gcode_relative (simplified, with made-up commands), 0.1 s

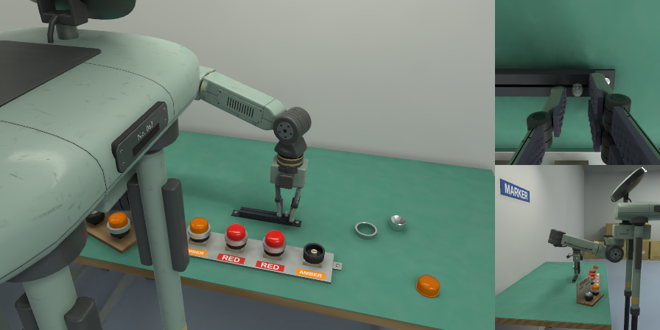R 490 -292 43, 0 0 -100, 0 -100 0, 21. Base. Camera -377 -400 716, 83 20 -52, 24 -97 1

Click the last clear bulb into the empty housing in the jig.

G91 G1 X0.0 Y0.0 Z0.0 A0.0 B0.0 C0.0 S0.0
